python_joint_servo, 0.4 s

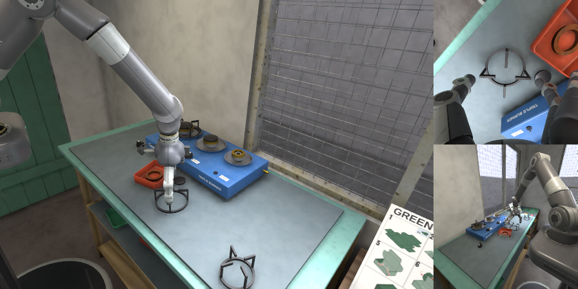R joints 39 41 8 102 -19 44 -94, 524 -294 955, 0 1 -100, 56 83 1, 128, tips 0 -77 176, 30 125 157, 0 75 178, -30 124 157. Torso joints 867. Base. Camera 193 -949 1515, 55 68 -48, 79 -61 5
arm.servo_j([0.677, 0.711, 0.138, 1.788, -0.334, 0.760, -1.641])
arm.gripper.move(0.128)
arm.move_thumb(0.000, -0.077, 0.176)
arm.move_index(0.030, 0.125, 0.157)
arm.move_middle(0.000, 0.075, 0.178)
arm.move_ring(-0.030, 0.124, 0.157)
torso.move(0.867)
base.move(0.000, 0.000, 0.000)

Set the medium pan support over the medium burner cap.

arm.servo_j([0.682, 0.749, 0.140, 1.787, -0.321, 0.714, -1.626])
arm.move_middle(0.000, 0.074, 0.178)
